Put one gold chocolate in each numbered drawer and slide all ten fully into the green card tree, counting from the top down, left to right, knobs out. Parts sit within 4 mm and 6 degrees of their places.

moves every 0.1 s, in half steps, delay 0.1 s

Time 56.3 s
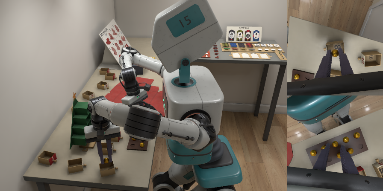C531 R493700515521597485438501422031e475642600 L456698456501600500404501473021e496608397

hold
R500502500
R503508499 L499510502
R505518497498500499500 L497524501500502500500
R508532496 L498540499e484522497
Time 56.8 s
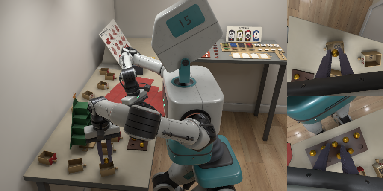C531 R493700515520597484438500422031e475643600 L456699457501600500404501473021e495608397

R510540495 L500550500e480534491
R508534494499500502500 L500542500501500503500e484530492
R506524496 L499528502
R503514497 L499514502
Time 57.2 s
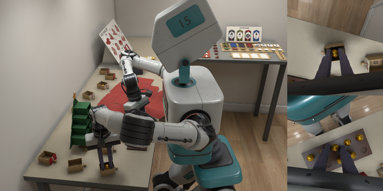C531 R495708514520597484438500422031e474647600 L456708456500600500404500473021e492613396

L500508500
R500502500
L500500500
R500500500500500500497 L500498500500500500507
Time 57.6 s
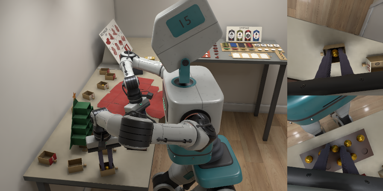C531 R495710514520597483438499422031e474648600 L456710457500600500404500474021e491614396

R500500500500500500496
hold
hold
hold
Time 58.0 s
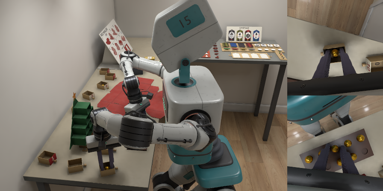C531 R495710514520597483438499422027e474648600 L456710457500600500404500474028e491614396

R500500500500500500497
hold
R500500500500500500497
hold
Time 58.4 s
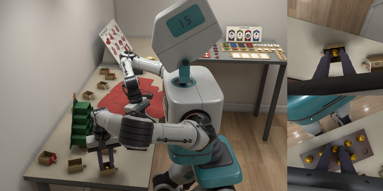C531 R495710514520597483438499422021e474648600 L456710457500600500404500474028e491614396

R500500500500500500497
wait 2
R499498502 L500498500
R497486503 L500486500
R494472506 L499470502
R480464521500506500500e519478525 L505458510500506500500
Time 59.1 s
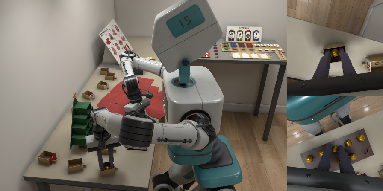C531 R495708514520597483438499422020e474647600 L456709457500600500404500474028e491614396

R466462537501516498500 L512454521498512499500
R453462558501526498500 L522460541498522499500
R442464573500532500500 L531472559501532498503
R435468581500536500500 L535480567500536500500
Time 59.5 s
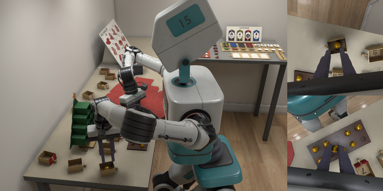C531 R488700522519596481430500429020e481644609 L458700462500600500402500482028e492610398

R434472583502536501500 L534486568500536500500e484484547
R433478585502536501500 L534492568500538500500
R433482585502536501500 L535496567501538498500
R435486588502536501500e552500532 L537504565501536498500
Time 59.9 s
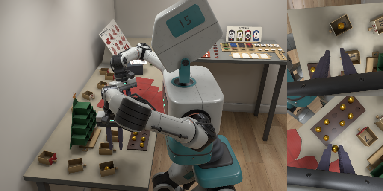C531 R474694540513596477413500451020e496645622 L466697476499600499401499511031e489607408

R433490587502536501500 L537510565500536500500
R433490587500538500500 L539512566500536500500
R433492587500538500500 L539510566501536498500
R432494589502536501500 L537508565503536499500e486500559
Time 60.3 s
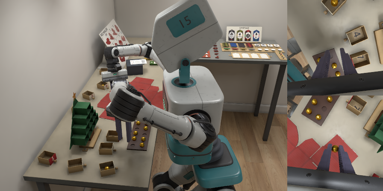C531 R459691559506596474403500477020e506646628 L474698491500600499407500538031e484607421

R433496587502536501500 L536506561502534501500e492498556
R431498586502538501500 L529504546500526500500
R429502586502538501500 L519502530501516498500
R426508583502536501500 L508500513
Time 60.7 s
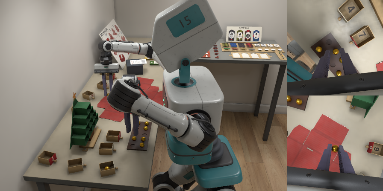C531 R444690578499596473400501505020e508647630 L481699504500600499419500559031e481607433

R424514582502536501500 L503500503502502501500
R423518579504538501500e473494487 L500500500
R421522577503538503500e467494485
R423524571501534503500e467498480
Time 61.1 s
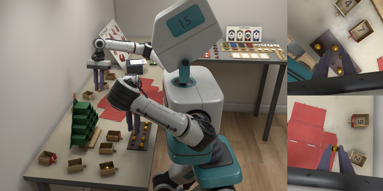C531 R428693597493596475405501532020e504647627 L483700505500600500421500562031e481608434

R428528562501532503500
R447520545502524501500
R465510528502514501500
R481506513
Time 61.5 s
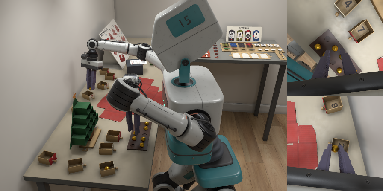C531 R414698610487596477415501553020e496646623 L483700505500600500421500562031e481608434

R493502502501502503500
hold
hold
R498500499502500501500
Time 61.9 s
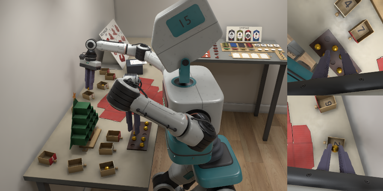C531 R412698612486596478417500556020e495647622 L483700505500600500421500562031e481608434

hold
R499506497 L500506500
R497516495 L500514500
R496530494 L501528498
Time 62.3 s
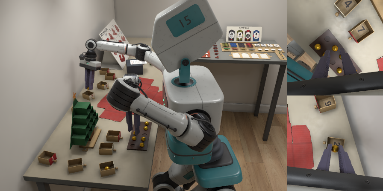C531 R411699612485597479417500556020e495647622 L483700505500600500421500562031e481608434

R494544492 L501540498
R493546489 L498542499
R494534492 L500532500
R497520497 L500520500
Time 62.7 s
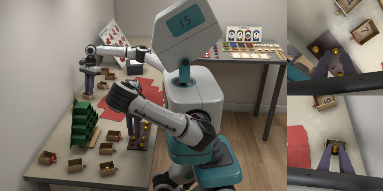C531 R410707610486597479417500556020e495650622 L482708505500600500421500562031e478611436

R499510497 L501510498
hold
L500500500
R499500502500500500507 L499500502500500500497
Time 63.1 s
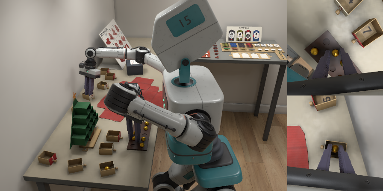C531 R410710609485597479417500556020e494651622 L483710505500600500421500562031e478612437

L500500500500500500496
R500500500
hold
hold
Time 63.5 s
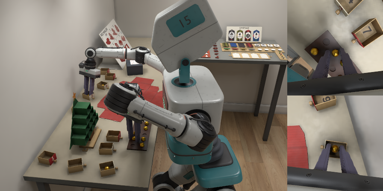C531 R410710609485597479417500556027e494651622 L483710505500600500421500562031e478612437

L500500500500500500497
hold
L500500500500500500497
hold
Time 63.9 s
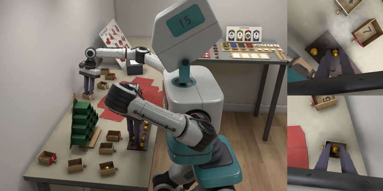C531 R410710609485597479417500556027e494651622 L483710505500600500421500562024e478612437

hold
R500498500 L500498500500500500497
R501490503 L500486500
R503480503 L496472499500500500496
R506468506 L485464489500494500509
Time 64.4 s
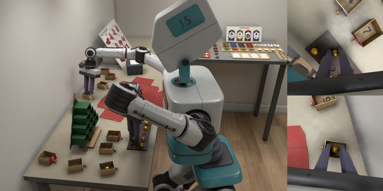C531 R410709610486597479417500556027e494651622 L483709505500600500421500562021e478612436

R509462505 L473460474501486498500
R520466492503498499500 L451458456500476500500e515486448
R534474475508494496500e521484513 L433460442500468500500e520486441
R551482456510492495500 L424466436498464499500
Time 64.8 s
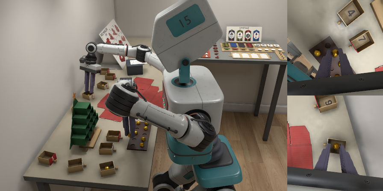C531 R412702610486597479417499555027e496648623 L476701499500600500415500553021e480609428

R563488439510490495504 L421472435498462499500
R570494429510488495500 L417482438497462501500
R574496424513488494500 L413488439499464502500
R577498421513488492500 L413494439499464502500
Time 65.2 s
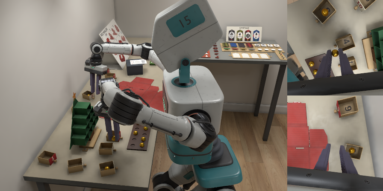C531 R425699598490599487413497549031e503647627 L459694486501600500404501528021e483609417

R576500418513488492500 L411498438499464502500e499512483
R576498418513486492500e491488495 L410504442497464501500e494514494
R574496417513486492500e481484487 L411508445497464501500e487518500
R571494414513488494500e468484481 L415514450499464502500e485520506
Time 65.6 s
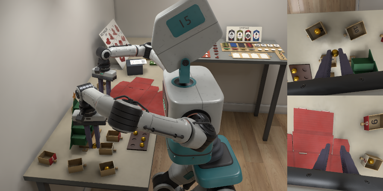C531 R442698580495600497408496540031e504646627 L440694472501600500400501500021e482613412

R571494414513488492500e458480473 L423518459499468502500
R571494414513486492500 L444518473499478502500
R573496415513486492500 L465516484499486502500
R575498416511488491500 L484508492
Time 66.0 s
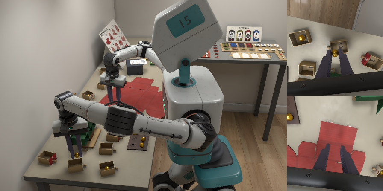C531 R457697562499600508405496531031e495641621 L424697463501600500403501478021e479618414

R576502420511488491500
R576506424513488494500
R575510428513488494500e438472414
R565510440511490493500e455460421
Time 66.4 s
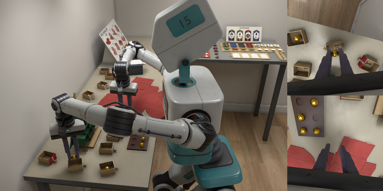C531 R474697545502598518402498521031e481637607 L422698462500600499403500475021e478619415

R551508454506492494500e471462435
R536506470503494497500e482478458
R522504480
R510504491501500498500
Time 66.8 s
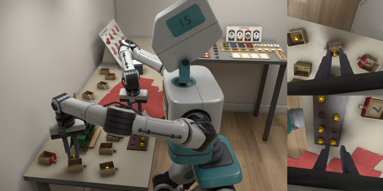C531 R485699535503597525401499515031e474629593 L422698462500600499403500475021e478618415

hold
R500500500
hold
R500502500 L500502500
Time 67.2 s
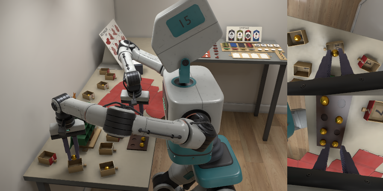C531 R487700534504597526401500515031e473629591 L422698462500600500403500475021e478619414

R501508503 L500512500
R501518504500498500500 L500526500
R501532509 L499540502
R502540511 L499548502502500501500
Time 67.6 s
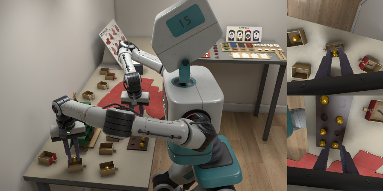C531 R487702535503597526401500514031e473630591 L422702462500600500403500475021e478620414

R501536511 L500544500
R500524506 L499530497
R501512503 L500516500
R499506502
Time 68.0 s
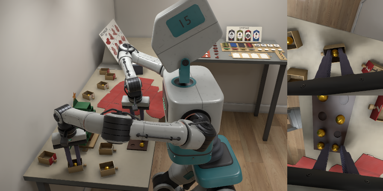C531 R487709537504597526401500514031e472635593 L422710462500600500403500475021e476624414

L500502500
R500500500
R500498500498500499497 L500500500500500500510
L500500500500500500507
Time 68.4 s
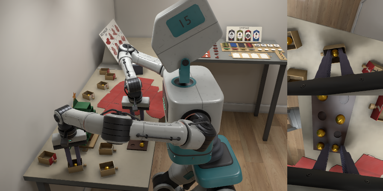C531 R487710537504597526401500514031e472635593 L422711462500600500403500475021e476624414

R500500500
R501500498502500501497
hold
R500500500500500500497
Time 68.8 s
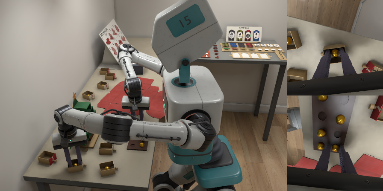C531 R487709537503597526401500514025e473635593 L422711462500600500403500475028e476624414

hold
R500500500500500500497
hold
hold
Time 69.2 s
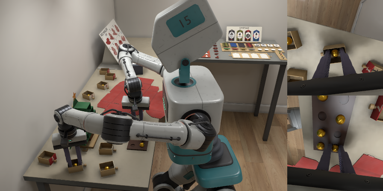C531 R487709537504597525401500514021e472635593 L422711462500600500403500475028e476624414

R500498500 L500498500
R499488497 L500490500
R497476497 L500482500
R491472514 L502470501
R483474539 L506462502500502500500
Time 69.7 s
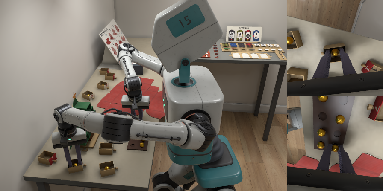C531 R487707536504597525401500514021e473634593 L422709462500600500403500475028e476623414

R474480571 L518462508500506500500
R464486593e567512595 L535466516500512500500
R461490603500502500500e578516594 L555472525500520500500e520468492
R460492605e582520583 L570476530498528499503
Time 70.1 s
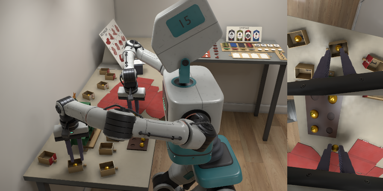C531 R481702550504597525401500514021e483635608 L426701464500600500402500480028e479619412

R460492607 L583480534498532499500
R458490606 L593484538501534498500
R458488606 L596490541501536498500
R457488604504502501500 L598494542501536498500
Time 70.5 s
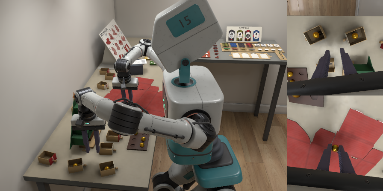C531 R472700573504597524401501515021e501640625 L443696471500600500400500503031e484613410

R457488604 L597500543501536498500e509478510
R456486605 L596504541501536498500
R454486605502500501500 L598506542499536497500
R453486602 L595508543501534498500
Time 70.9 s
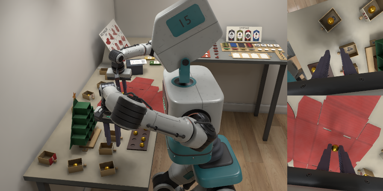C531 R463698596505597525401501516021e513644631 L464696481499600500405500530031e486608411

R455486603 L588510540501532498500
R456488605502502501500 L579512535501530498500e498488537
R456492605 L564510530501524498500
R456496605e496496499 L549508523500518500500
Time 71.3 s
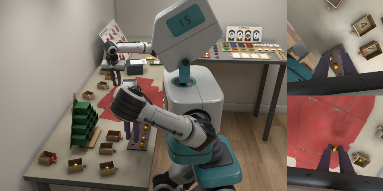C531 R454695618506597524401501517021e517646633 L484698489500600499415500553031e485605419

R458500606503500503500e491494497 L533506515501512498500
R460504607e485494495 L520504511501508498500
R462508607e482492492 L509502505
R464510608e468492489 L502500501500502500500
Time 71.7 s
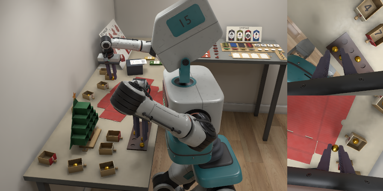C531 R445695641505597524402501518021e515645632 L492700493500600499421500561031e485604424

R464512606504502501500
R467514599
R474510576
R481506551
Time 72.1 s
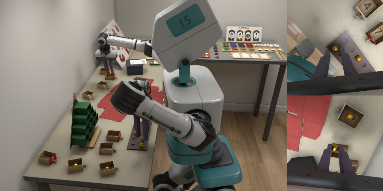C531 R439698664506597524402501519021e506644628 L492700493500600499421500562031e485604424

R487502525
hold
hold
hold
